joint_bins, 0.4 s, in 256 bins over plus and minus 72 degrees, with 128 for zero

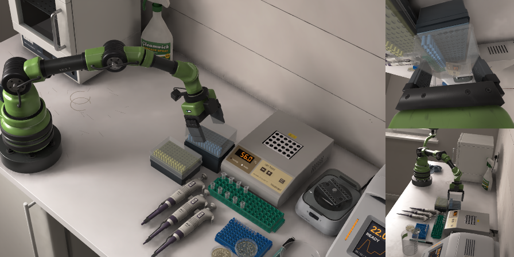R joints 42 72 43 -37 56 39, 338 -377 1009, 5 -42 -90, 99 10 0, 84. Camera -705 -1177 2239, 56 46 -68, 66 -75 4

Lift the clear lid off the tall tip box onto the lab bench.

128 124 127 128 134 124 221
